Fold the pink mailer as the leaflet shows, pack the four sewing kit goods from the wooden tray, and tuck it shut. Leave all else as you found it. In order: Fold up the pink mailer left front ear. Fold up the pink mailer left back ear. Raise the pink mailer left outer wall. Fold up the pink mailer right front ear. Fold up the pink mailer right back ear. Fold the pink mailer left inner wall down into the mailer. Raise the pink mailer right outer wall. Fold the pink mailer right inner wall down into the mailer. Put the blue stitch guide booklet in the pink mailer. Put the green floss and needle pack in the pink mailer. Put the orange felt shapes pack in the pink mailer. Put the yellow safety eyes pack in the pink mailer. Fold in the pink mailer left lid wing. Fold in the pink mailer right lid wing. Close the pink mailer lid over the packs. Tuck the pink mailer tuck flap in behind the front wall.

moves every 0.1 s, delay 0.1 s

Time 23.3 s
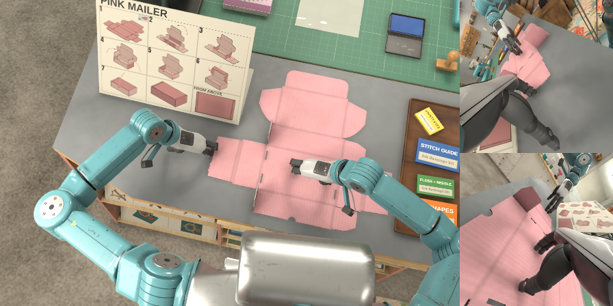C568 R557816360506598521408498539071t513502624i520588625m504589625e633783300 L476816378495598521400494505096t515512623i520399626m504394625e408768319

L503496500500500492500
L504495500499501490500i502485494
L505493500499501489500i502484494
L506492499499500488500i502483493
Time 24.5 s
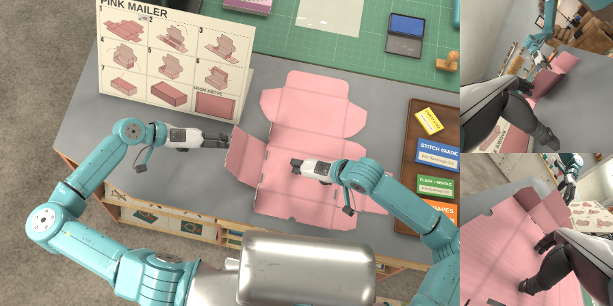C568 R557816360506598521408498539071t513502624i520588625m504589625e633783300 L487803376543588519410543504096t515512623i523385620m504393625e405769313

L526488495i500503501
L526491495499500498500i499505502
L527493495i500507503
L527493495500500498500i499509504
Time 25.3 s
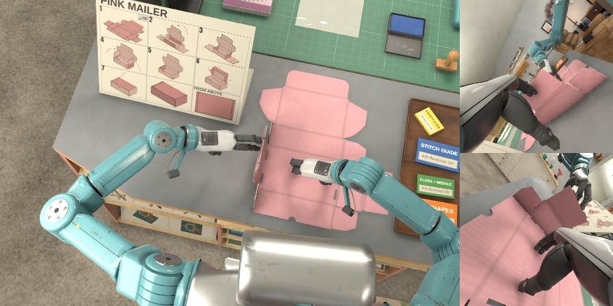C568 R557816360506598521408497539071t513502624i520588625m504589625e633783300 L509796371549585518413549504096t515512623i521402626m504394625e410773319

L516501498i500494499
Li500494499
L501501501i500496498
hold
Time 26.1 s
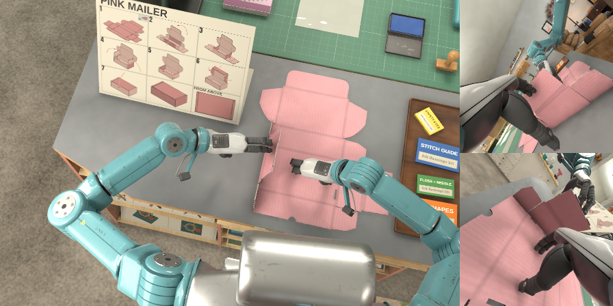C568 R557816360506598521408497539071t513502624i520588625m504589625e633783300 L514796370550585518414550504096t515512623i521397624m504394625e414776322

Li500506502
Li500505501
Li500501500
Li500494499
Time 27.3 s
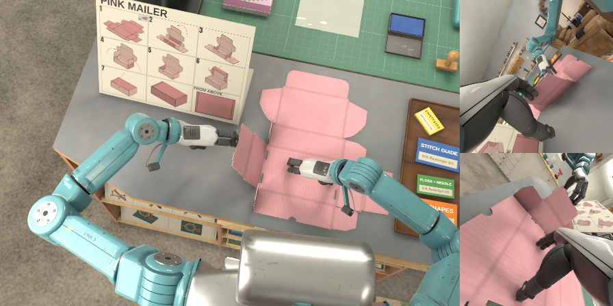C568 R557817360506598521408498539096t512489623i521605624m504606625e633783300 L492796375539590519408539504073t515497624i521409625m504409625e406767316

R503497500t506495498 L510476500500500511500t500498500i500501500
R511487495499501500500 L537475493501501510500
R526477484499501497500t501501500 L548479490501500509500
R537475475498500495500t499504502i500501500 L550488488500500507500
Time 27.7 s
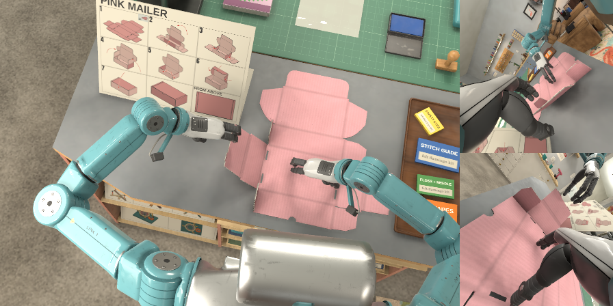C568 R563812357508598520408499540096t518483621i521605625m504607625e637780297 L500786374522595520403522505069t515495624i521411625m504411625e413765326

R541479471497500494500t498505502 L551499488500500506500t500501500
R542487469496500493500 L552508489500500506500
R543496467496500493500t499502501 L552513489501500506500e539508528
R543502466496500493500 L550515488501500505500
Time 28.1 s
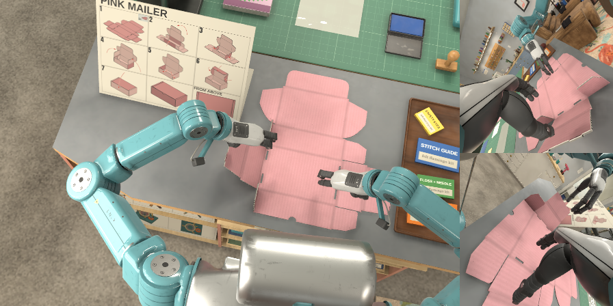C568 R580806344517597516409509539096t516488623i521606624m504607625e650772285 L521788369513597520401513505070t515495624i521411625m504411625e429769340

R543506465496500492500 L550516488500500505500
R542507465496500492500 L549518489500500505500
R542508466496500492500 L547521489501500505500
R533506473497500494500 L538529491501500504500
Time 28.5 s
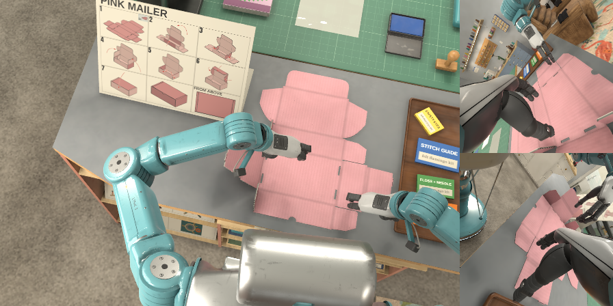C568 R599809329528595512410521539096t516488623i521606624m504607625e658764267 L541795364506598520400505505070t515495624i521411625m504411625e448773348

R517503486 L526541494
L513538497
L505520499
L501505500
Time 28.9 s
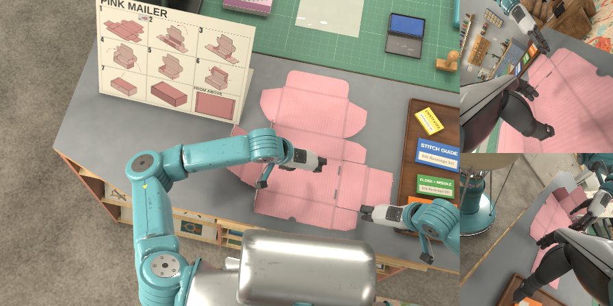C568 R603810326530595511411524538096t516488623i521606624m504607625e660762262 L549808363504598520400503505070t515495624i521411625m504411625e454778347

hold
hold
L499500500
hold
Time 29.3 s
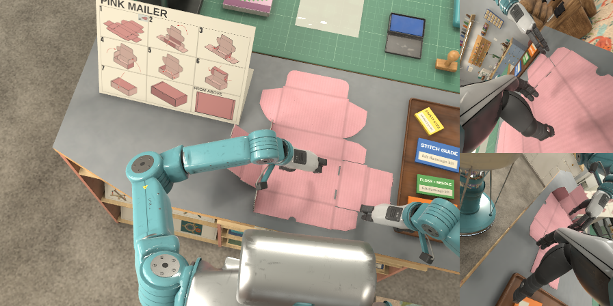C568 R603810326530595510411524538096t516488623i521606624m504607625e660762262 L549808363504598521400503505070t515495624i521411625m504411625e454779346

R499505500499500499500 L500508500
R497512501498499497500 L500522500
R497514501498499497500 L500527500
R499508500499500498500 L500520500
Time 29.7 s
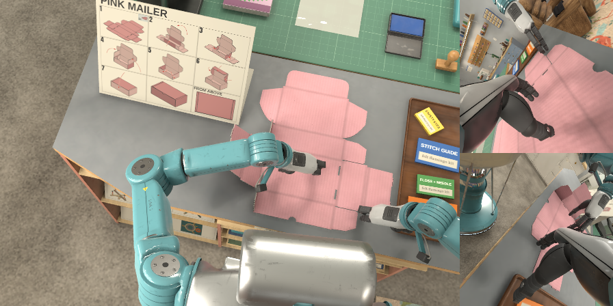C568 R602813326533594509411527537096t516488623i521606624m504607625e659764265 L549815363504598520400503505070t515495624i521411625m504411625e454782345

L500512500
L499515500
R498502501i501500500 L498516501
R495502502
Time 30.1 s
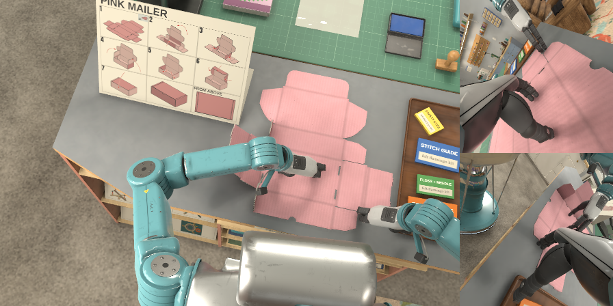C568 R602813326533594509412527538096t516488623i520605624m504606625e659765265 L549816362504598522400503505072t513498624i521411625m504411625e454783344

R493502503 L497516502t503497501
R494502503
R497504502501500503500i502503499 Lt503496501
R500507500503500509500 Lt504496501i501499501
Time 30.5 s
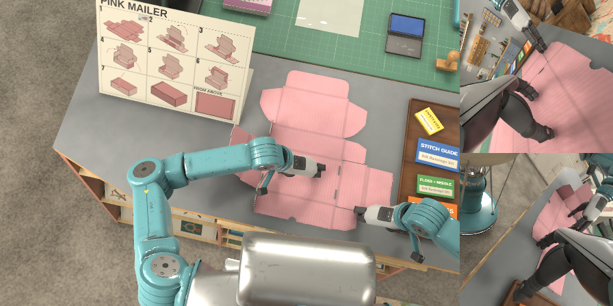C568 R600814326531595510411525538096t516488623i520602625m504606625e658766266 L549816362503598522400502505072t513498624i521411625m504411625e454783344

R502507500504499511500
R502504500503499509500i503507498 Lt505495501
R501501500503500507500i503508497
R500498501503500507500 Lt505494501
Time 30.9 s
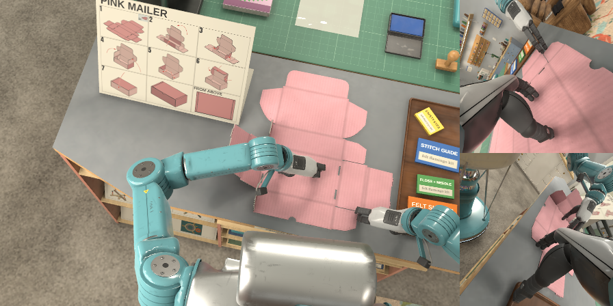C568 R601815326518597515409511539096t516488623i521602625m504606625e660762257 L549816362504598522400503505072t514497624i521411626m504411625e454783344

R499496501503499507500i502508496
R499495501502500507500i502510496
R498494502503500508500i502511495 Lt505494501
R496492503504500509500i502512495 Lt506493501
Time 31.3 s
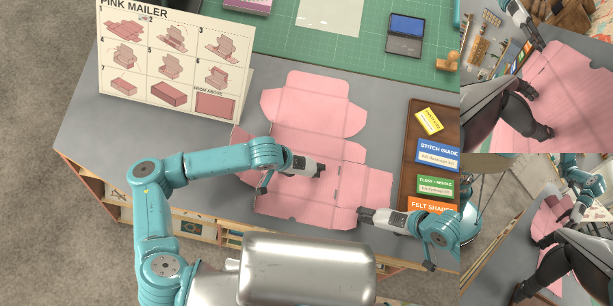C568 R601813326509598519408500539096t516488623i522601626m504606625e661759253 L549816362504598522400503505072t514497624i521411626m504411625e454783344

R494491503503500508500i501513494 Li501498499
R491489503i501515494
R488489504i501516493
R486490505i501516493 Lt506492501
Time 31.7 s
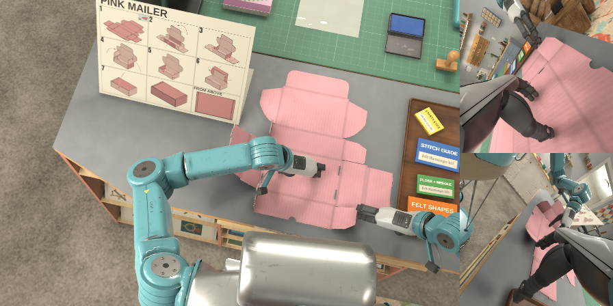C568 R598809326502598522408493539096t516488623i522601626m504606625e661757251 L549816362503598522400502505072t514497624i521411625m504411625e454783344

R481494507499499499500i501517492 Lt507492501
R473498509498500497500i501517492
R467504510497500494500i501517492e491526541 Lt507492501i500499501
R467507511495500490500e486527551 Lt507492501
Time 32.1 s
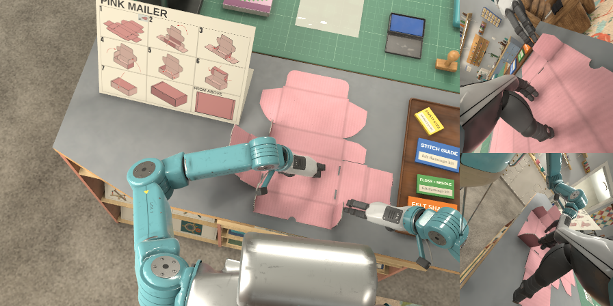C568 R588805328502598521408494538096t516488623i521619618m504606625e660763261 L549816362503598522400502505071t514496624i521410625m504411625e454783344

R469506510494500487500i501497501 Lt507492501
R471507509494501484500i501494503
R474511509495501485500i501492504 Li500501500
R479517508496500488500i501491504 Lt508492501
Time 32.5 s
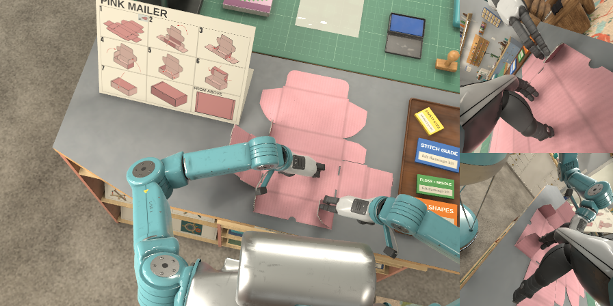C568 R576808331521597514409514539096t516488623i522615620m504606625e650773284 L549816362503598522400502505071t514496625i521410626m504411625e454783344

R486516505497500493500i500492504
R494510503i500493503
R500504501499500499500i499494502
R502502501i499494502 Li499502500
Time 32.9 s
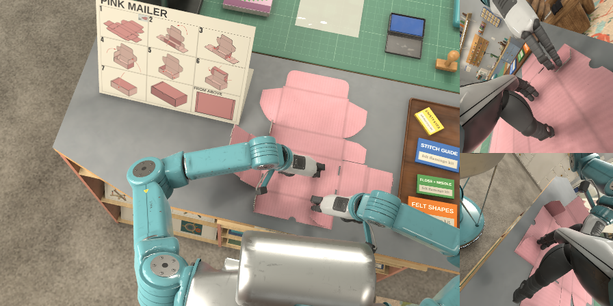C568 R572812332527596511410520538096t516488623i522610623m504606625e645776290 L549816362503598522400502505071t515496625i522410625m504411625e454782344

Ri499493503 Lt505496500
Ri499492503 Lt502495500i499504500m500502500
Ri499491503 Lt501494500i500505500
R504499501500500500500i499491503m501502500 Lt501494500i500504500
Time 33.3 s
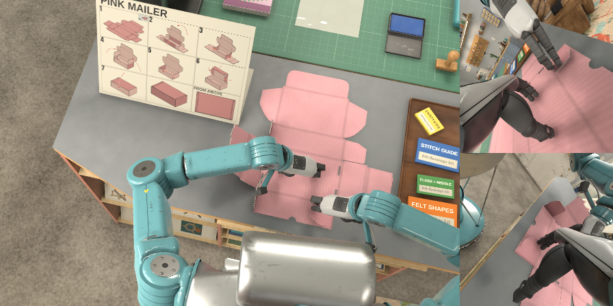C568 R572812332526596511410520538096t516488623i521609623m504605625e645776290 L549816362503598522400502505071t514497624i521411625m504412625e454783344

R512487499501500504500i499490503 Lt502495501i500503501
R521473497503500508500m500501500 Lt502496501i500502501m500499500
R528466496503500507500i499488504
R532466499i500488504 L498516502499500500500t502497500
